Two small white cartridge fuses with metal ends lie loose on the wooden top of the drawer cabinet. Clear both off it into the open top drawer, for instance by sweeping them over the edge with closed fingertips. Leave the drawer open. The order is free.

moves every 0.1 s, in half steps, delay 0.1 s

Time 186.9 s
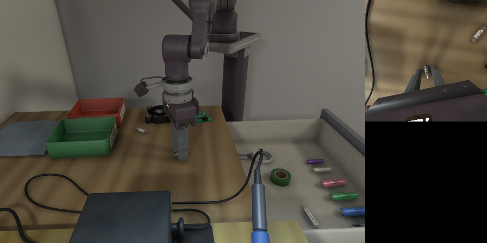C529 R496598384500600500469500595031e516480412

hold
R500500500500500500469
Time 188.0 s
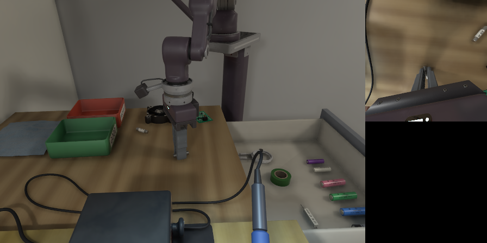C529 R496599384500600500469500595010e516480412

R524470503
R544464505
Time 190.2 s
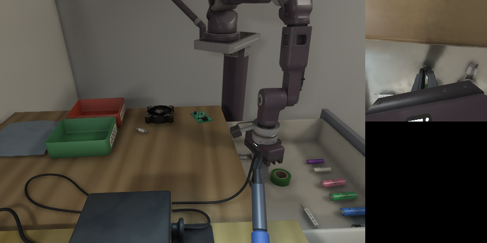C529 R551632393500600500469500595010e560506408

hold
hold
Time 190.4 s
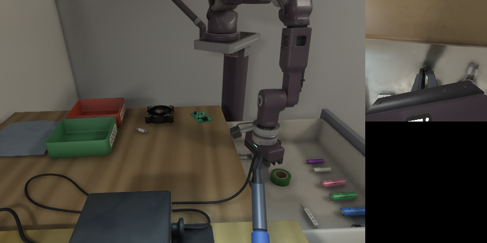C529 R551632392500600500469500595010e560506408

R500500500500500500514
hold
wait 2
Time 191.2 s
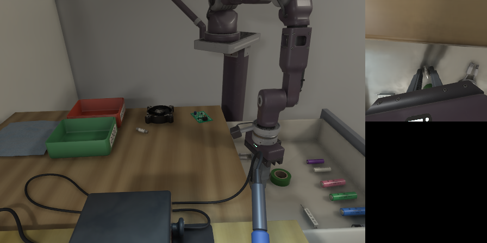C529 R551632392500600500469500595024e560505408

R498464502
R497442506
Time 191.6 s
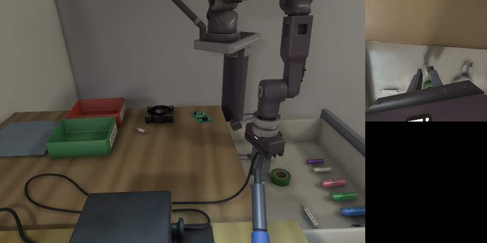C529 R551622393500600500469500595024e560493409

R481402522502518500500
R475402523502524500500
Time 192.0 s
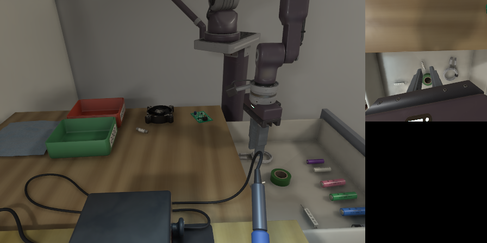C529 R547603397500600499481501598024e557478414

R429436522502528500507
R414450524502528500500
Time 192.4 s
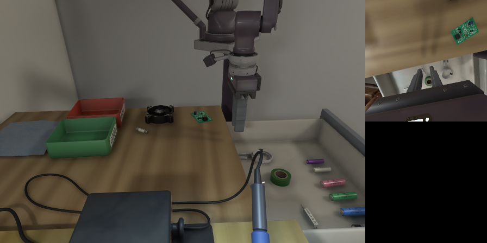C529 R530587402501600500505500600029e542462420

R397484522502528502500e420486508
R397490522500528502500e422492509
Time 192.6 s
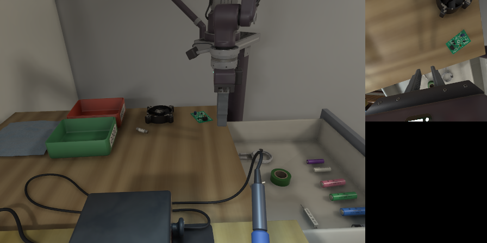C529 R519585405501600500515500599031e533460421

R399494522500528502500e426500509
R397498520500528502500e428504509
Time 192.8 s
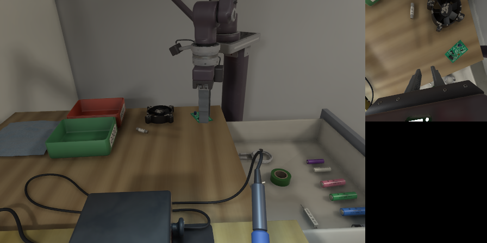C529 R507584407501600500526500597031e524460422

R397502520502526500500
R397508520502526500500
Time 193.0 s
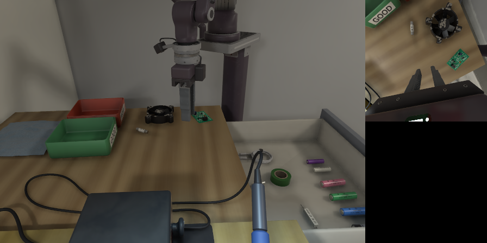C529 R496584409501600500536500593031e516461423

R401512520500524502500
R407516517500518502500
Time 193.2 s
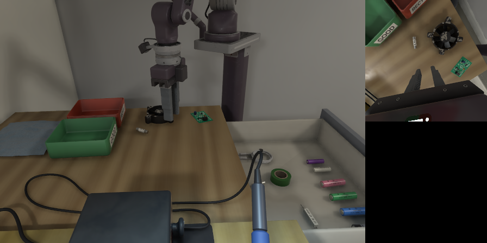C529 R488584411501600500543499590031e512462424

R420522514500512502500
R440526511
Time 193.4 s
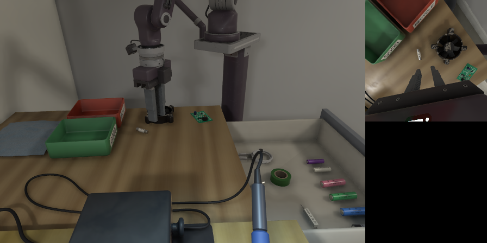C529 R475587413501600500550499586031e501467425

R463524506
R481520504
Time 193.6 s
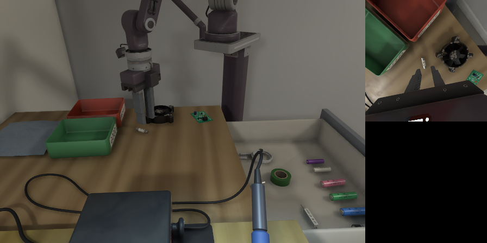C529 R471589414501600500551500586031e499468425

R494514501
R498506500
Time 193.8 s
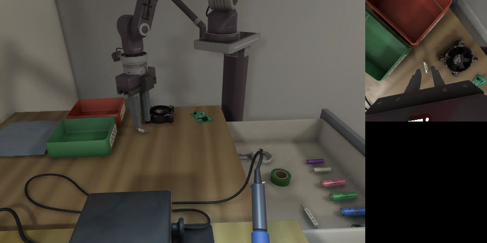C529 R468592414500600500551500586031e496471425

hold
hold
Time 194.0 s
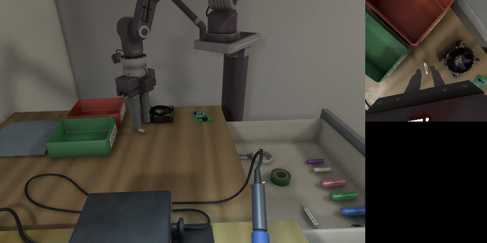C529 R468592414500600500551500586031e496471425

R500504500
R498510500500502500500
R498518500500504500500
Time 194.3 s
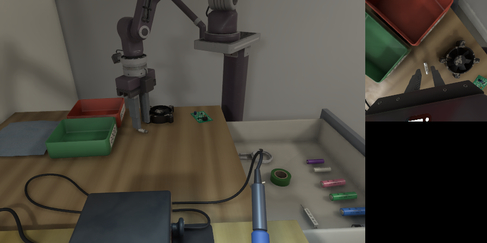C529 R468593414500600500551500586031e496472425

R500524502500504500500
R500522502
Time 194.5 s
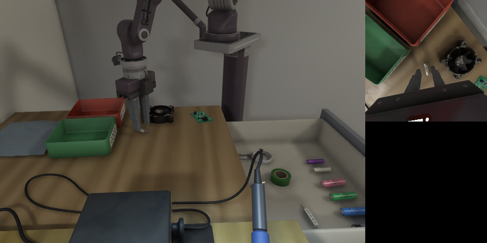C529 R468594414500600500552500585031e496473424

R500518500500502500500
R498512500
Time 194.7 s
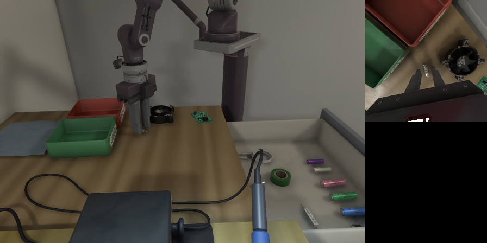C529 R468597415500600500553500585031e495476423

R500508500
hold
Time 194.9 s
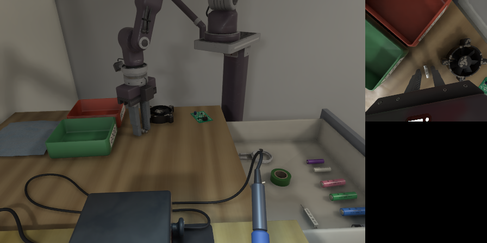C529 R468598414500600500554500584031e494476423

hold
hold
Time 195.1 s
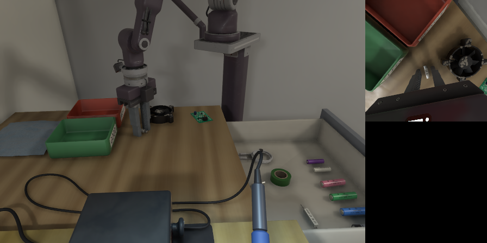C529 R468599414500600500554500584031e494477423

R500500500500500500469
hold
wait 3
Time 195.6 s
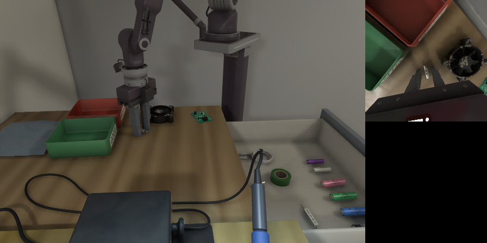C529 R468599414500600500554500584021e494477423

hold
hold
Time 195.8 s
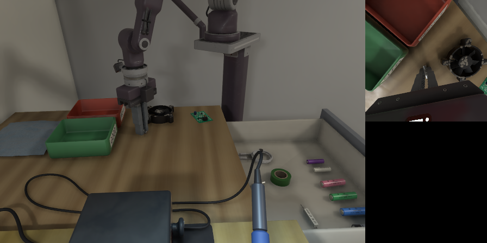C529 R468599414500600500554500584010e494477423

hold
R504490500
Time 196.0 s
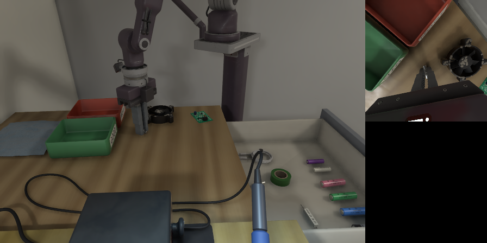C529 R468599414500600500554500584010e494477423

R510480497
R529470491
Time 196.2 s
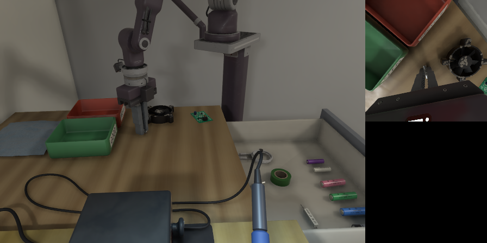C529 R468598414500600500554500584010e495476423

R550464484
R573464479
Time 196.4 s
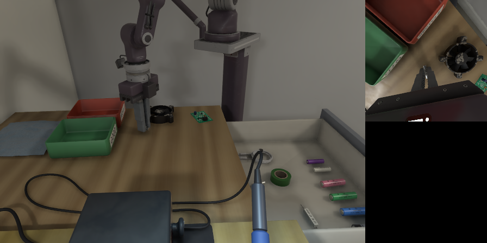C529 R471595414500600500554500584010e498473423

R594468475
R602476474
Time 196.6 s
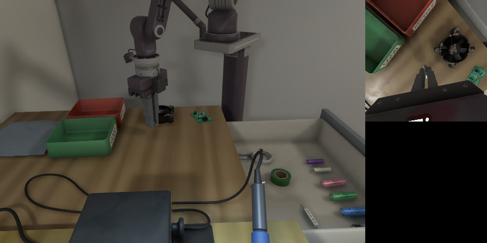C529 R479591411500600500554500584010e505469422

R606482475
R606486477
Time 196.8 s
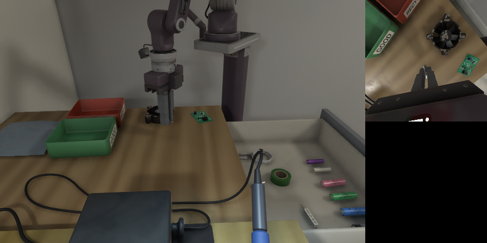C529 R492587408499600500554500584010e520464420

R609490479
R609496483
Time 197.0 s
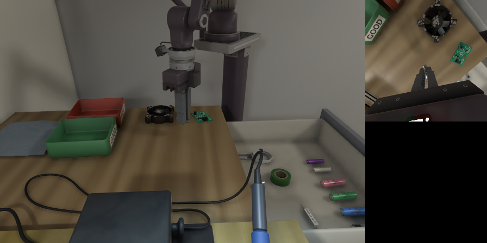C529 R504586405499600500554500584010e530463420

R608502487
R607510495
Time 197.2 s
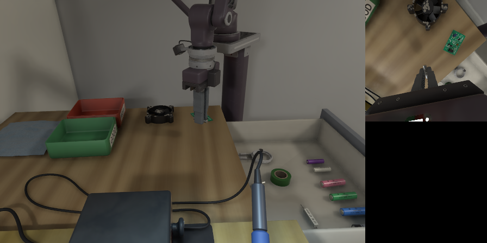C529 R517585404499600500554500584010e540463420

R606520505
R601534514
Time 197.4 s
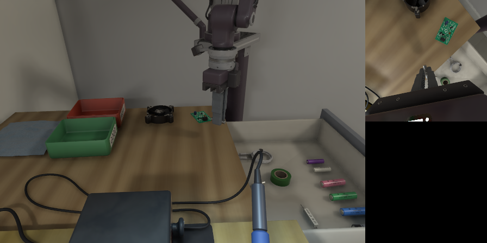C529 R525586404499600500554500584010e545463420

R592548521
R575568525
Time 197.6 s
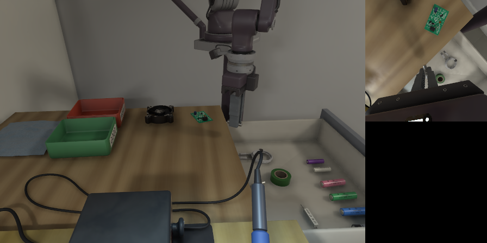C529 R537590405499600500554500584010e553466420

R561586526
R542596515
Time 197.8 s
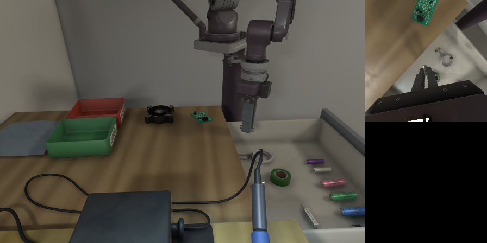C529 R545597408499600500554500584010e559471418

R525598507
R514594504
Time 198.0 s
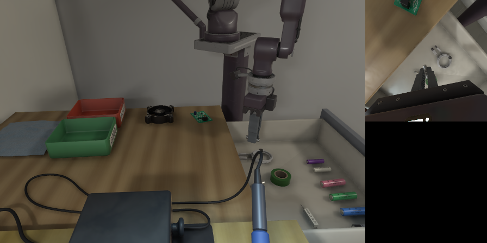C529 R551611410499600501554500584010e561486412

R508584501
R502568498
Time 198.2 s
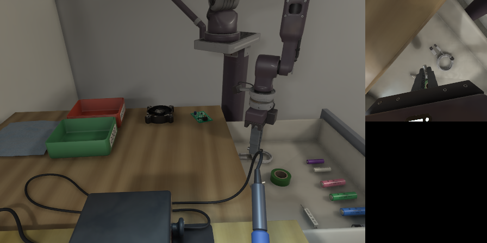C529 R552621411499600501554500584010e560495409

R500552500
R500536500
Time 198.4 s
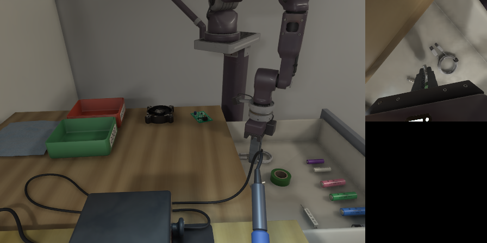C529 R552627411500600501554500584010e560499408

R500520498
R500508498
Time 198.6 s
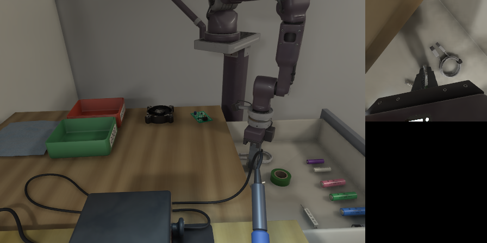C529 R552631411500600500554500584010e559504407

R500502500
hold
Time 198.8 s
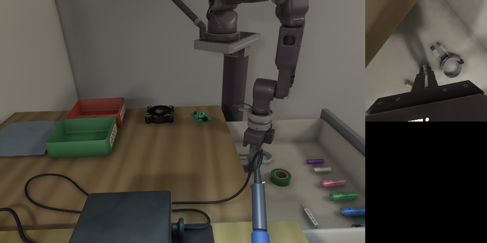C529 R552632410500600500554500584010e559504407

hold
R500500500500500500514
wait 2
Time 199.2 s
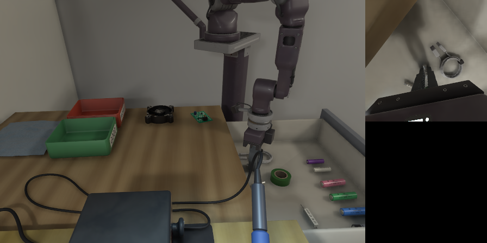C529 R552632411500600500554500584010e559504407

hold
hold
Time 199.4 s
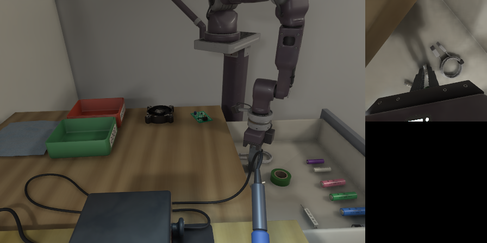C529 R552632411500600500554500584023e559504407

hold
R500498500
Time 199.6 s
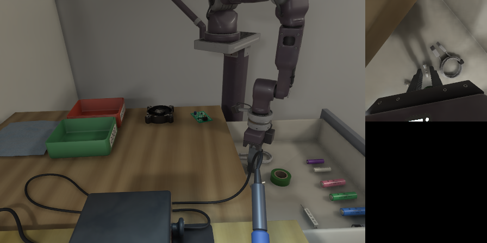C529 R552632411500600500554500584024e559504407

R500490500
R500478500500500500504
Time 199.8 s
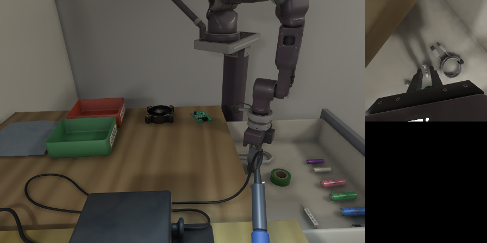C529 R552631411500600500554500584024e559503407

R500458500
R502438500500500500540
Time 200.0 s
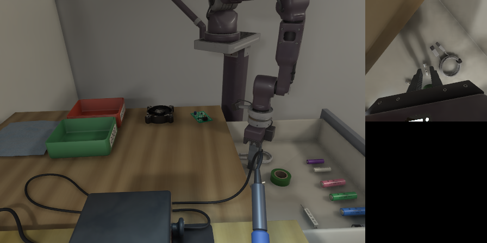C529 R552629410500600500554500584024e559502408

R506418501500500500540
R508410501500500500537
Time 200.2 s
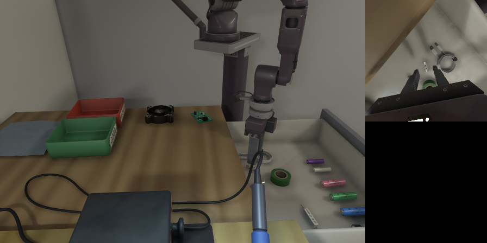C529 R553618410500600500554500584064e560490410

R510410501
R510420501
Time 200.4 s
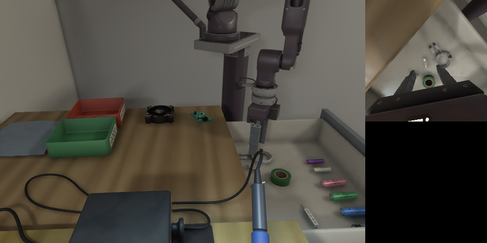C529 R554608411500600499554501584064e563480415

R510434501
R510450501e516454532
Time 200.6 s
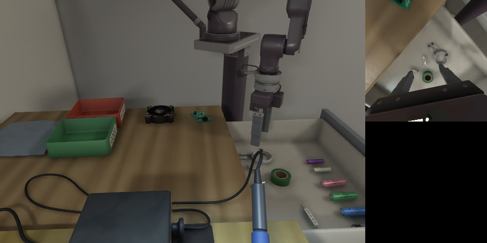C529 R555600411500600499554500584080e566474419

R506466499e504468521
R504480499e501480512
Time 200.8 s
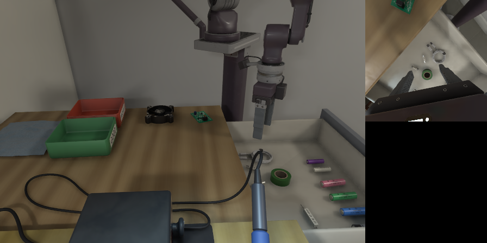C529 R556596411500600500554500584080e566470422

R504490500
hold
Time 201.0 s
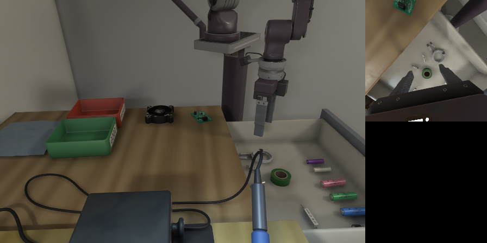C529 R556595411500600500554500584080e566469423

hold
hold
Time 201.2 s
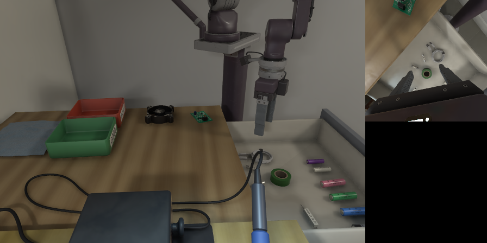C529 R556595411500600500554500584080e566469423

hold
hold
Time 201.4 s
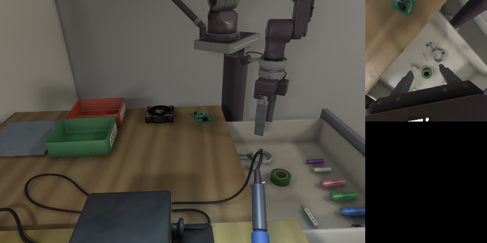C529 R556595411500600500554500584080e566469423

hold
hold
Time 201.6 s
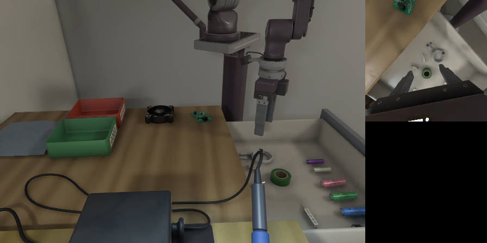C529 R556595411500600500554500584080e566469423

hold
hold
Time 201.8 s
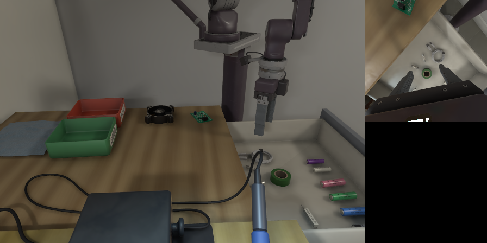C529 R556595411500600500554500584080e566469423

done
